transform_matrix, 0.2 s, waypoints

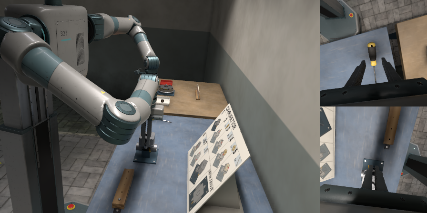R 431 36 96, 0 0 -100, -98 -21 0, 8. L 302 460 77, 0 0 -100, -9 100 0, 56. Base. Camera 743 -910 660, -25 90 -37, 96 29 6
right matrix: 0.206 -0.979 0.003 0.431 -0.979 -0.206 -0.002 0.036 0.002 -0.002 -1.000 0.096; gripper: 0.008
left matrix: -0.996 -0.093 -0.001 0.302 -0.093 0.996 -0.004 0.460 0.001 -0.004 -1.000 0.077; gripper: 0.056
base: 0.000 0.000 0.000

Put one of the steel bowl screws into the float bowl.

right matrix: 0.207 -0.978 0.002 0.431 -0.978 -0.207 -0.002 0.036 0.002 -0.001 -1.000 0.096; gripper: 0.018
